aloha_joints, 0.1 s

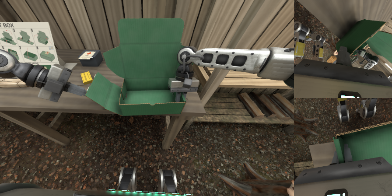R joints 91 32 -100 91 -73 92 -126, 405 -134 849, -34 -3 -94, -8 100 0, 9. L joints 31 87 -32 119 124 -59 61, 373 244 935, 18 -70 -69, 59 -48 65, 0. Torso joints 339. Base. Head 3 48. Camera 118 4 1209, 66 3 -75, 4 -100 0
[0.535, 1.524, -0.560, 2.078, 2.167, -1.030, 1.062, 0.00, 1.589, 0.554, -1.749, 1.592, -1.281, 1.609, -2.205, 0.08, 0.339, 0.000, 0.000, 0.000, 0.044, 0.845]

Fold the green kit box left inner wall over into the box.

[0.621, 1.516, -0.637, 2.079, 2.157, -1.039, 1.074, 0.00, 1.584, 0.547, -1.751, 1.575, -1.268, 1.620, -2.213, 0.00, 0.338, 0.000, 0.000, 0.001, 0.044, 0.845]
